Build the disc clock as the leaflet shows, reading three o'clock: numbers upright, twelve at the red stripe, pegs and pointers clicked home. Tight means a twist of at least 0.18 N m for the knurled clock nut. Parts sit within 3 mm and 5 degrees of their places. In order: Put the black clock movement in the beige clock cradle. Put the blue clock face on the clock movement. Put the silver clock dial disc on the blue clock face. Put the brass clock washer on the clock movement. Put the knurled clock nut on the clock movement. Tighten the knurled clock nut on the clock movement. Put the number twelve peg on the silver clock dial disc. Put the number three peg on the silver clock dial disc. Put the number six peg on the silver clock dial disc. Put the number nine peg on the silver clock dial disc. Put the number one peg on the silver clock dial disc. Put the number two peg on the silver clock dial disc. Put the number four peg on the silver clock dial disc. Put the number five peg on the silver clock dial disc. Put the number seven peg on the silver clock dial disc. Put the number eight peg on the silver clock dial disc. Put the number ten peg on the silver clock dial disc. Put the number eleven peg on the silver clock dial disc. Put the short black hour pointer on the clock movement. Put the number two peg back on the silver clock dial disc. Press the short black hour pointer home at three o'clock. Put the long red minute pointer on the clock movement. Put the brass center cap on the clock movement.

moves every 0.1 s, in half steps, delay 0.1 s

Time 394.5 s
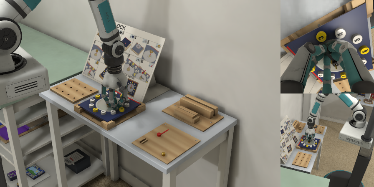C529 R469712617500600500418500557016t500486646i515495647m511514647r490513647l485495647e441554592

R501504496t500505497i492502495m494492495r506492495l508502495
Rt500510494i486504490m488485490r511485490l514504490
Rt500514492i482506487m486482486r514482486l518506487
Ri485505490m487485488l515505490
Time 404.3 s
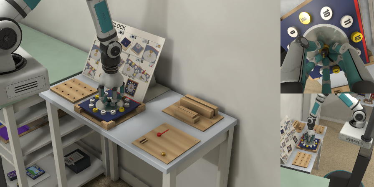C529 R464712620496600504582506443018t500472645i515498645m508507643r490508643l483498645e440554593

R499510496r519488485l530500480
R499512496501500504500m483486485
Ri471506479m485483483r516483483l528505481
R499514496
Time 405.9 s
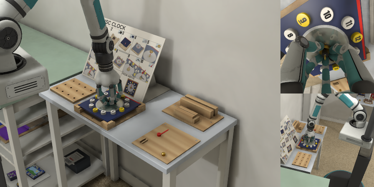C529 R463712621510599493581488443016t500475642i514501644m508508643r490507643l483500645e434554599

R501512496495500493500
hold
hold
R501512496493500492500
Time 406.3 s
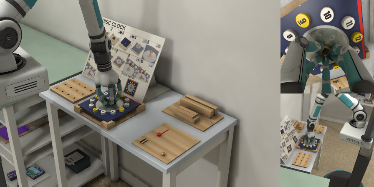C529 R463712621511599493581486443016t500475642i513503644m508508644r490507643l483500645e434554599

R499512496489500487500
R499510496488500485500
R501510496488500485500
R501510496488500485500
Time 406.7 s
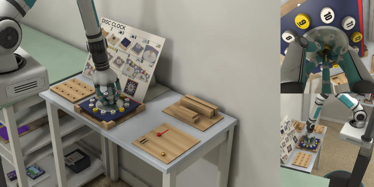C529 R463712621519597487580477444016t500476641i513503644m508509644r490508643l483501645e431555602

R501510496488500485500
R501510496488500485500
R501512496489500487500t500510497i478500486m489485487r512488488l523500486
Rt500506499i483498490m492489491r509492492l518498490
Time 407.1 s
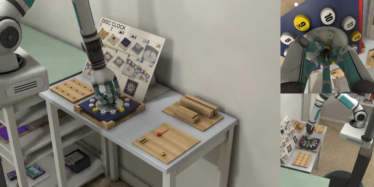C529 R463711621528594481577466446014t500477641i512503643m506508643r492507642l484502644e427556606

Rt500501502i489497495m495493495r506496496l512497495
Rt500497504i494495499m498498499r503500500l507495498
Rt500496504i496494500m499499500r502502501l506495499
Rt500497503i497497500m499499500r501501500l504498499
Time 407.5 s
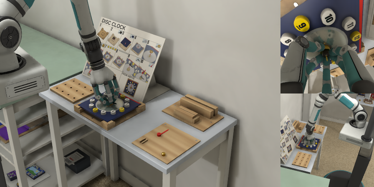C529 R462711621528594481577466446015t500477642i512503643m506509644r491508643l483501645e427556606

R504512492t500499500i499499499m500499499r501500499l502499499
R504510492t500500499i500500499m500500499r500500499l501501499
R504506492t500499500i501500500l501500500
R504502492l501501499
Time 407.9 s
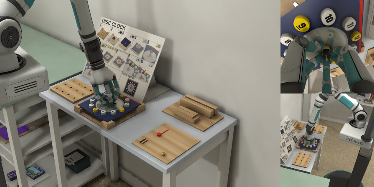C529 R463711621529594480577465446016t500476640i514503643m507509643r491508643l481500646e427556606

R502500493505500507500
R502500493510498516500l502501499
R501500491513498519500
R499500492514498521500i498501498r500501500
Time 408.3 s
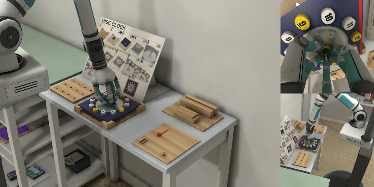C529 R463711621520597486580476445017t500474642i516502645m507510643r491508642l480500646e430554602

R500502494514498523500m499500500r500501501
R498504494514498523500t500502499m499499500
R498506494513498519500t500501499
R498508494509498514500
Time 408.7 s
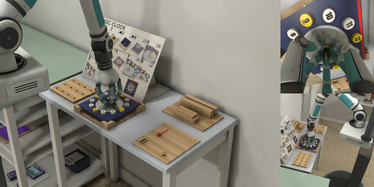C529 R463711621505600496583493445017t500476641i516502644m507511643r491509643l481500646e435553597

R497512497505500509500t500501500
R497514497502500506500t500502500
R494516496t500503500m500498501
R494518496t500503500
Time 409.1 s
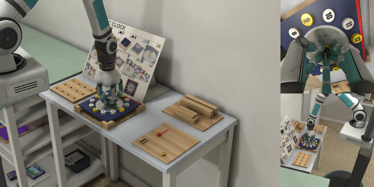C529 R463711621502600499584498445015t500478641i516501644m506510643r490508642l481500646e436553596

Rt500503500
Rr501501502
hold
Rm498499500
Rt500503500m497498500l503501499
R495512498t500499500i500501499m499501500r499503503l499500499
R495506498t500497500i501501499m500502499r498505503l498499499
